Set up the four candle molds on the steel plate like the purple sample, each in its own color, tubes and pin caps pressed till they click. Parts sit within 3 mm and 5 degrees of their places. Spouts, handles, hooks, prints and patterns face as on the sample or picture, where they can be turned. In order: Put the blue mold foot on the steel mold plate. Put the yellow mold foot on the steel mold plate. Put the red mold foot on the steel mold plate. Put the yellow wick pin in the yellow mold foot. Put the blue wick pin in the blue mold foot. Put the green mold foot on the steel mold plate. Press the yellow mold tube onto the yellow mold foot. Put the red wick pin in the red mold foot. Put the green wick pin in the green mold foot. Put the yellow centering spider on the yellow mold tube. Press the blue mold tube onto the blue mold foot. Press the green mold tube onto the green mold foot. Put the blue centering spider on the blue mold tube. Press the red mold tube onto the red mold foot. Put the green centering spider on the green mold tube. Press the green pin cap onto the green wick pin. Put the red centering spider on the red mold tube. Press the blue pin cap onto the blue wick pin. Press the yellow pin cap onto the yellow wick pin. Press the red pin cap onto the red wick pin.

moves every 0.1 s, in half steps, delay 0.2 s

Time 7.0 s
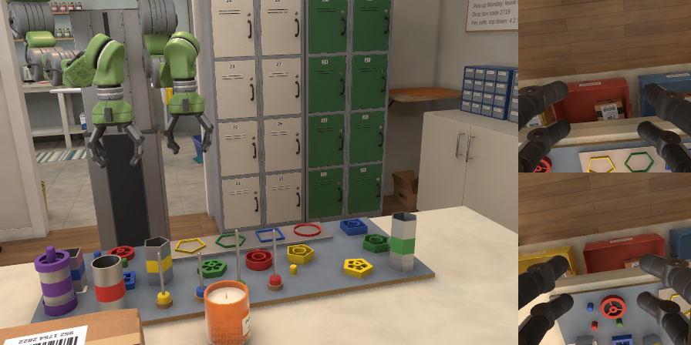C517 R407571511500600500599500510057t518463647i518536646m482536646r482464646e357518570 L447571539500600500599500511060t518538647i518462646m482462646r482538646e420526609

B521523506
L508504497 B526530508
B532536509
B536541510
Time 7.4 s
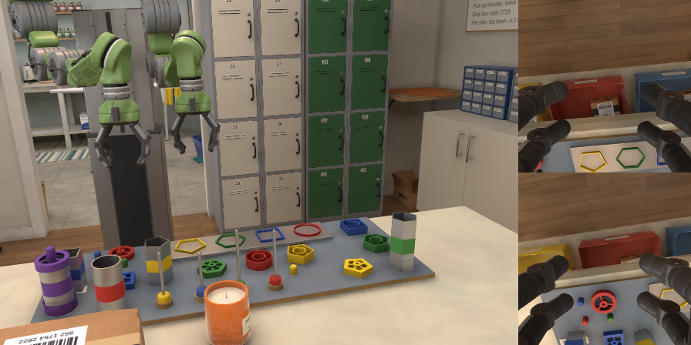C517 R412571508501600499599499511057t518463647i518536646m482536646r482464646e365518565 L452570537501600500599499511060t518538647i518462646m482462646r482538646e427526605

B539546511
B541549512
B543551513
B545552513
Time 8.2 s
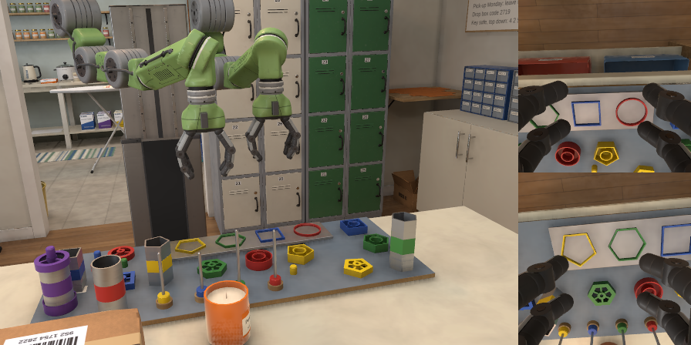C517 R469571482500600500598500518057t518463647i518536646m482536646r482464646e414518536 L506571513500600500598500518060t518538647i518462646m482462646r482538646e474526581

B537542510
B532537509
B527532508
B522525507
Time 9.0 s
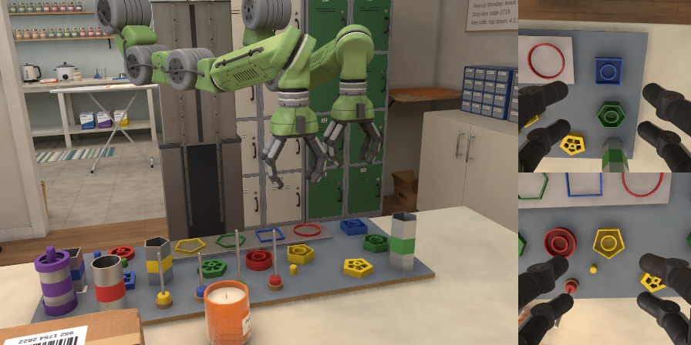C517 R512571465500600500597500524057t518463647i518536646m482536646r482464646e455518516 L548571498500600500597500524060t518538647i518462646m482462646r482538646e512526564

R495500503 L492500503
R504528498 L488528505
R518562491 L485562503
R527586484 L476588500
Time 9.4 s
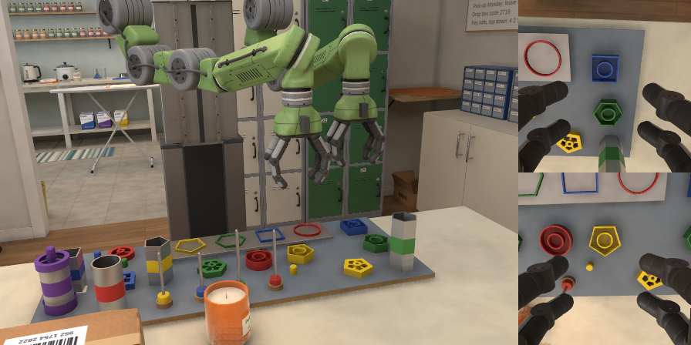C517 R514571464500600500597500524057t518463647i518536646m482536646r482464646e456518516 L549571497500600500597500524060t518538647i518462646m482462646r482538646e513526564

R524596481 L474598499
R497596497e512500489 L498596496e499572502
R468588512 L524586494
R466568515 L522564495
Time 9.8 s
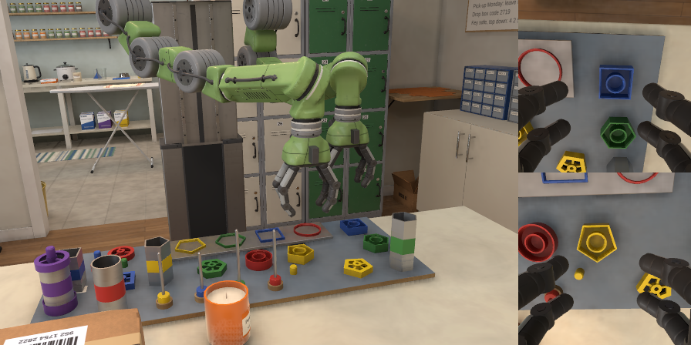C517 R518588461499600500597501524057t518463647i518536646m482536646r482464646e461519512 L545588498500600501597500524060t518538647i518462646m482462646r482538646e511536566

R480546512 L511542499
R492522506 L504520501
L502506501
hold
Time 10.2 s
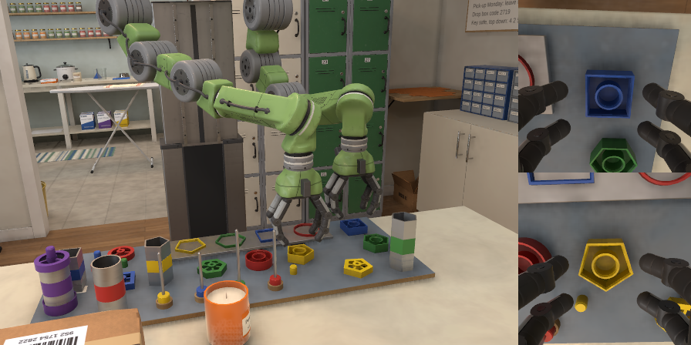C517 R514603463500600500597500524057t518463647i518536646m482536646r482464646e458525514 L549603496500600501597500524060t518538647i518462646m482462646r482538646e513545564

hold
R496498502
L496498502
R496504502 L497504500
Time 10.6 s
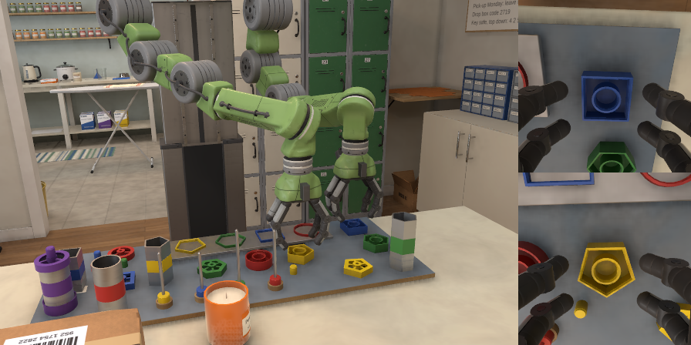C517 R514605463500600500597500524057t518463647i518536646m482536646r482464646e458525514 L550604496500600500597500524060t518538647i518462646m482462646r482538646e513545564

R499516502 L500516500500502500500
R500524500 L501524498
R500526500 L501528498
R499524502e506504492 L500526500498500499500e503504497
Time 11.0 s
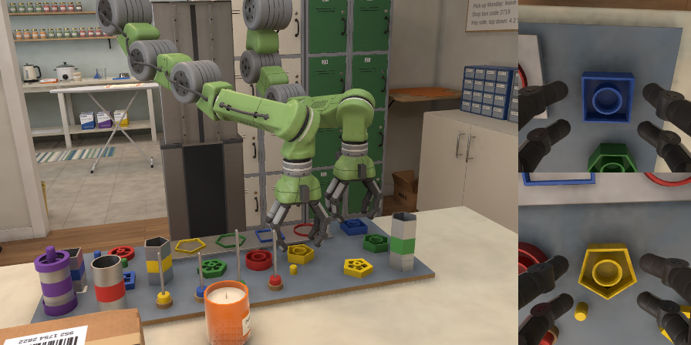C517 R514606463500600500597500524057t518463647i518536646m482536646r482464646e458525514 L549606496500600500597500524060t518538647i518462646m482462646r482538646e513546564

R497518503 L497518503
R497508503 L496510505
R496500502
hold
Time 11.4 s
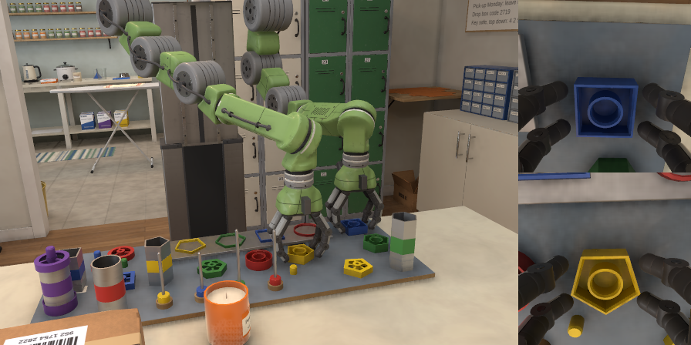C517 R514612462500600500597500524057t518463647i518536646m482536646r482464646e459526512 L550612496500600500597500523060t518538647i518462646m482462646r482538646e513547564

R495498503500502500500
R497498503
hold
hold
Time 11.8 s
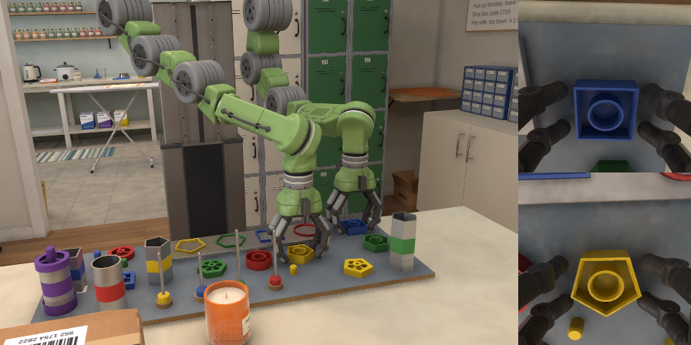C517 R514612462500600500597500524057t518463647i518536646m482536646r482464646e460525512 L550612496500600500597500523060t518538647i518462646m482462646r482538646e513547564

hold
hold
R497496503 L500498500
hold
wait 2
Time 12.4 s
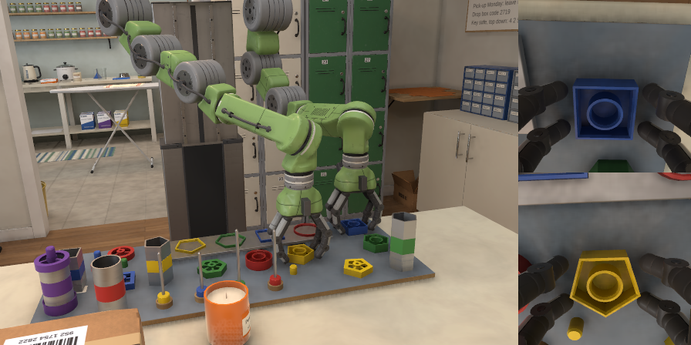C517 R514612462500600500597500523057t518463647i518536646m482536646r482464646e460525512 L550612495500600500597500523060t518538647i518462646m482462646r482538646e513547564

R496498502500498500500t500505500i500495500m500495500r500505500 Lt500495500i500505500m500505500r500495500
L497498503500498500500
R497496503500498500500t500505500i500495500m500495500r500505500 Lt500495500i500505500m500505500r500495500
R497496503t500505500i500495500m500495500r500505500 Lt500495500i500505500m500505500r500495500
Rt500506500i500495500m500495500r500505500 L497498500t500495500i500505500m500505500r500495500
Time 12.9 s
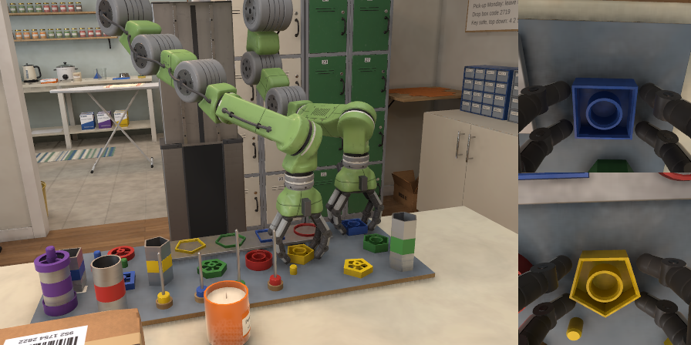C517 R514612462500600500597500524050t518467647i518533647m482533647r482467647e460525512 L550612495500600500597500524053t518535647i518465646m482465646r482535646e513547564

Rt500506500i500495500m500495500r500505500 Lt500495500i500505500m500505500r500495500
Rt500501500i500495500m500495500r500505500 Lt500497499
Ri500500499m500501500r500505500 Lt500493498i500510498m500510498r500491498
Rt500504499i500496499m500497499r500503499 Lt500489497i500516496m500516496r500485496
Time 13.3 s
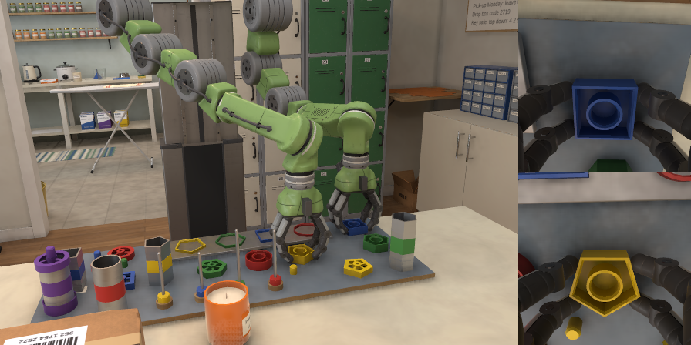C517 R515612462500600500597500524041t518472647i518529647m482529647r482472647e460524512 L550612495500600500597500524047t518531647i518468647m482468647r482531646e513547564

R495494503t500509498i500491498m500491498r500508498 L499496502
R489470504t500510497i500487497m500488497r500509497 L499486502
R478446505500502500500e469532521 L494474500500502500500
R451448511i500487497r500509498 L482468500
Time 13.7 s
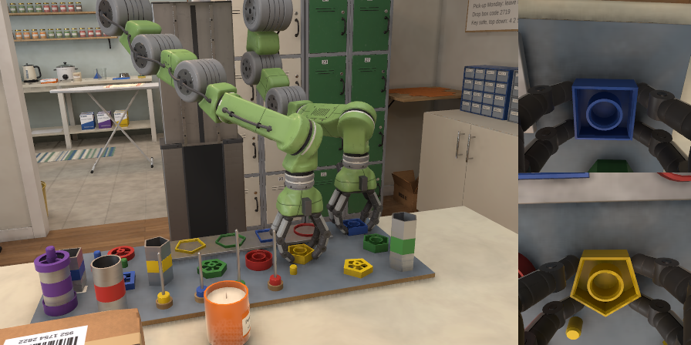C517 R514612462500600500597500524039t519473647i518528646m482527646r482475646e460525512 L550612495500600500597500524045t518530646i518469646m482469646r482530646e513547564

R423462519t500510497i500485496m500488497r500510497 L463468497
R400480525t500511497i500484496m500487497r500511497 L436474492
R387490525t500512497i500483495m500486496 L411480487
R379500525r500511497 L395488484
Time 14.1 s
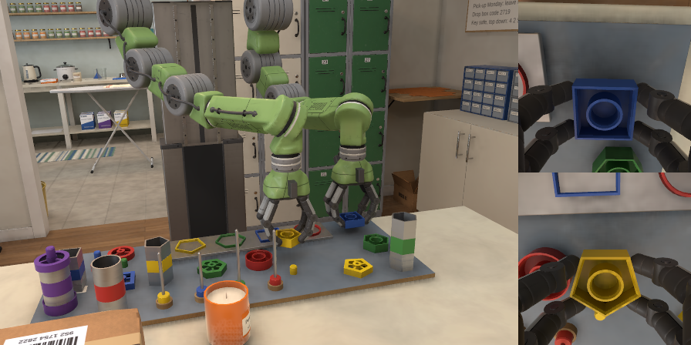C517 R508603464500600500597500524038t519474647i518528646m482526646r482476646e450535519 L548608495500600500597500523045t518530646i518469646m482470646r482530646e512545564

R377506527 L388494483
R377512527502500501500i500484496m500488497 L384500482
R381516525 L386504482
R393516524 L395506484
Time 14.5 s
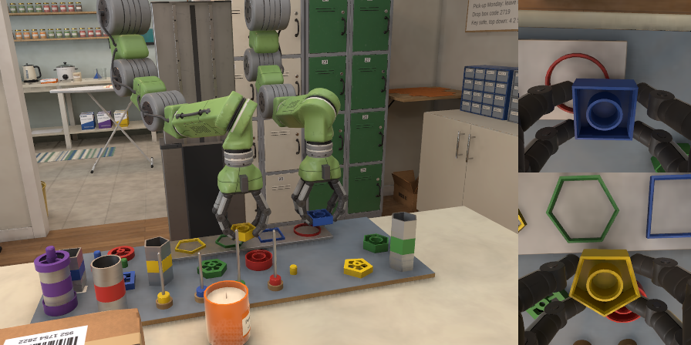C517 R481602469501600499597499524038t519474647i518527646m482525646r482476646e432545530 L526604491501600500597499523045t518530646i518469646m482470646r482530646e506546566

R407516520 L411506487499498502500
R435516515 L438508492
R461514509 L465508494
R482508506 L484506497
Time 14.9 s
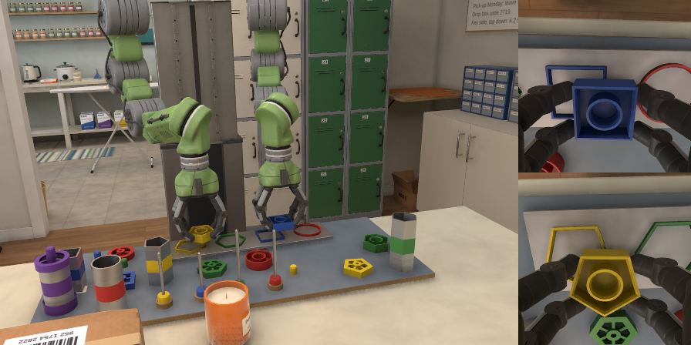C517 R458605474501600500597499524038t519474647i518528646m482525646r482476646e418550540 L503605488501600500597499524045t518530646i518469646m482470646r482530646e502548565

hold
hold
hold
hold
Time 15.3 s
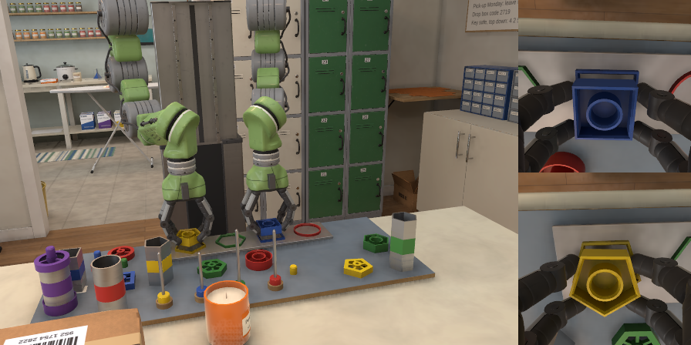C517 R453607475500600500597500524038t519474647i518528646m482525646r482476646e416551543 L498607487501600500597499524045t518530646i518469646m482470646r482530646e501548564

hold
R502500501 L502498501
hold
L502500501
hold
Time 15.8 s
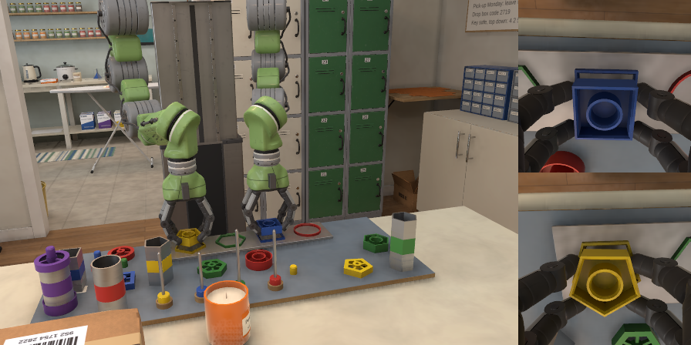C517 R453607475500600500597500524038t519474647i518528646m482525646r482476646e416551543 L499607487500600500597500524045t518530646i518469646m482470646r482530646e501548564

hold
hold
R499502502503496500500 L499502504502502501500
R500506500503492500500 L499506504505502504500
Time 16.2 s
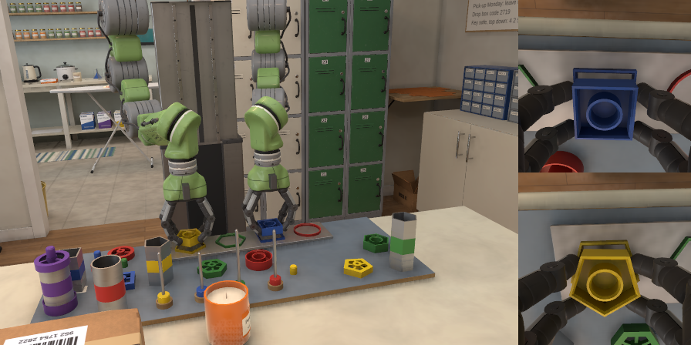C517 R453607475500600500597500524038t519474647i518528646m482525646r482476646e416551543 L499607487500600500597500524045t518530646i518469646m482470646r482530646e501548564

R500508500502494501500 L499508502
R502510501 L500510500
R500508503 L500510503
R499506504 L500506503
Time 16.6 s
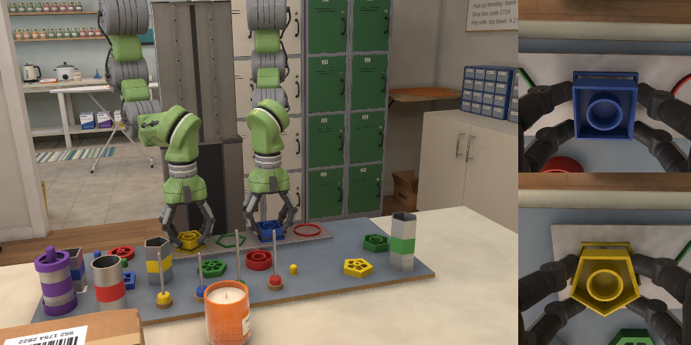C517 R453608475499600502596500527038t519474647i518528646m482525646r482476646e416551542 L499608487499600502597501523045t518530646i518469646m482470646r482530646e501548563

L500502503
Rt499512496i501484495m501488496r501511497
Ri501484495m501488496r501510497
Ri501484495m501488496r501510497
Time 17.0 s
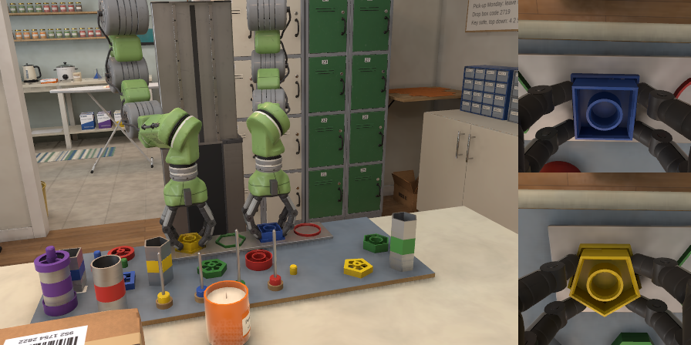C517 R453610475499600502596500527038t519474647i518528646m482525646r482476646e416552542 L499610487499600502597501523045t518530646i518469646m482470646r482530646e501549563

R500500500t499509498i501488497m501491498r501508498 Lt500493499i500511498m500511498r500489498
Rt500503499i500496499m500497499r500503499 L499498502t500497499i500504499m500504499r500496499
R499498502t500499500i500501500m500501500r500499500 Lt500501500i500499500m500499500r500501500
Rt500499500i500501500m500501500r500499500 L499496502t500501500i500499500m500499500r500501500
Rt500499500i500502500m500502500r500498500 Lt500502500i500498500m500498500r500502500
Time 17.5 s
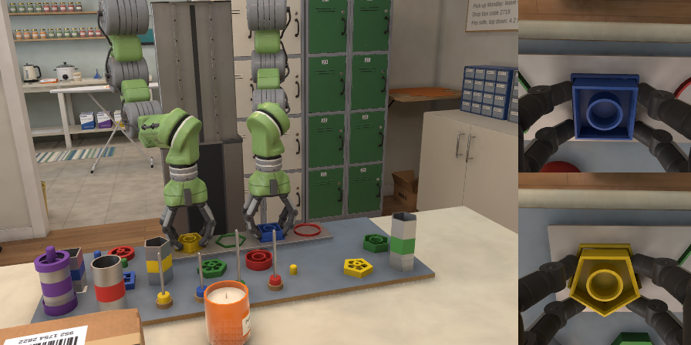C517 R453610475499600502596500527039t519473647i518528646m482525646r482476646e416552542 L499610487499600502597501523045t518531647i518469646m482469646r482531646e501549563

R500496503t500498500i500502500m500502500r500498500 L500496503t500502500i500498500m500498500r500502500
R502490501t500495500i500506500m500506500r500493500 L500492503t500505500i500495500m500495500r500505500
R501472498t500492499i500508500m500509500r500490500 L498474499t500505500i500495500m500495500r500505500
R504452493t500494500i500505501 L497458492
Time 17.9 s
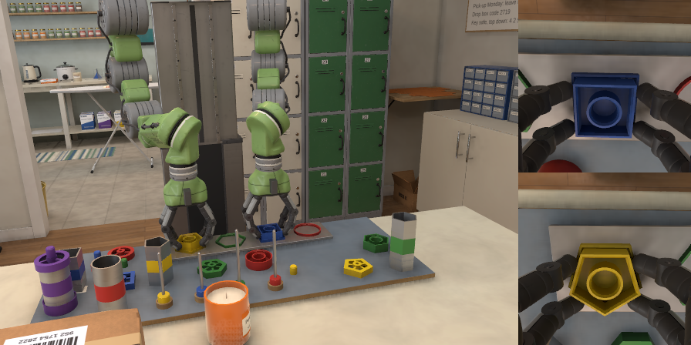C517 R453609475499600502596500527044t519471647i518530646m482527646r482474646e416552542 L499609487499600502597501523050t518533647i518467646m482467646r482533646e501549563

R512440471498500499500i500502500 L492462472498500499500t500502500
R520436446m500502501r500498501 L487478450
R525438419498500499500 L483492425498500499500r500501500
R524444397 L480502409497500497500
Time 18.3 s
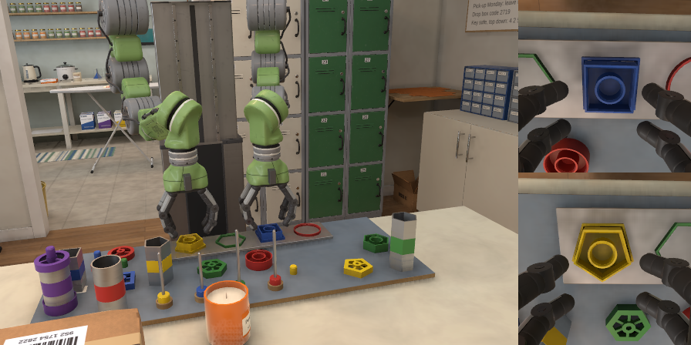C517 R455599471500600501596500527057t519463647i518537647m482536646r482464646e418549539 L498602483499600501597500523060t518538647i518462646m482462646r482537646e501546560

R515454387 L480508409
R502462384 L482510422
R488468385 L486508446
R474474389 L491504471
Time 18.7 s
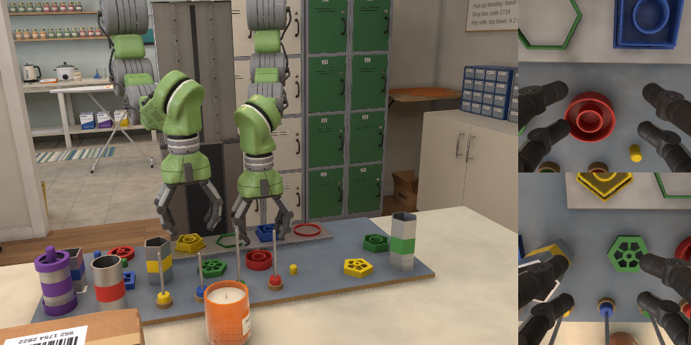C517 R459589451500600501596500527057t519463647i518536646m482537647r482464647e426539520 L494603466501600501597499523060t518538647i518462646m482462646r482538646e499542543

R467482403 L495502490
R464486419
R470492446
R482498469
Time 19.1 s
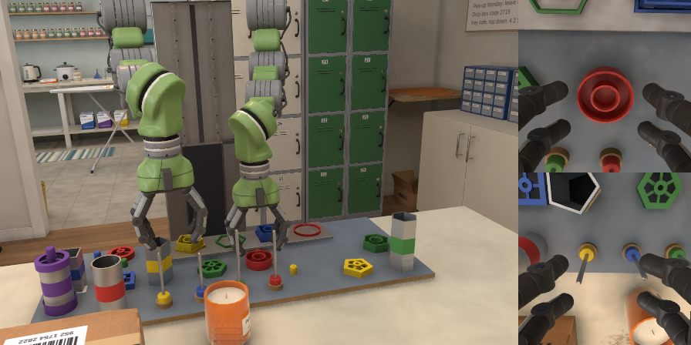C517 R455584427500600502596499528057t519463647i518536646m482536647r482464647e428525499 L492605457501600501597499523060t518538647i518462646m482462646r482538646e498540535

R492502488
R498498499497500500500
R499498504
hold
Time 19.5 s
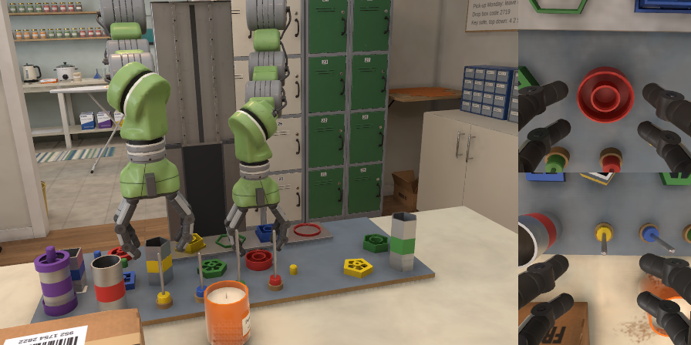C517 R451583418500600501596499527057t519463647i518536646m482536647r482464647e427519492 L492605457500600500597499523060t518538647i518462646m482462646r482538646e498540535

hold
hold
R502498504
hold
R500498506
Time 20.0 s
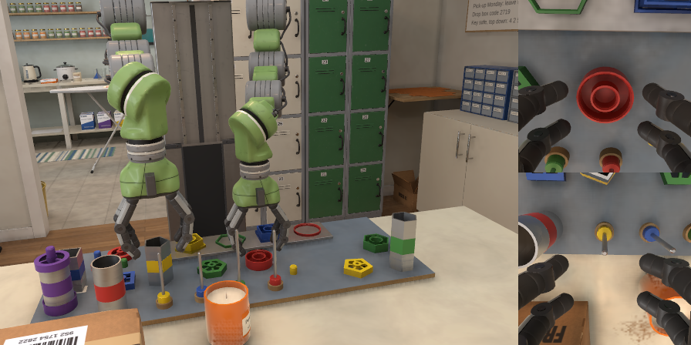C517 R451583418500600500596500527057t519463647i518536646m482536647r482464647e427519492 L492605457500600500597500523060t518538647i518462646m482462646r482538646e498540535

hold
hold
hold
R499518504t499506500i500495500m500494500r500506500e500494497 L502510501
R499538504t499511500i500489500m500489500r500511500 L502522501
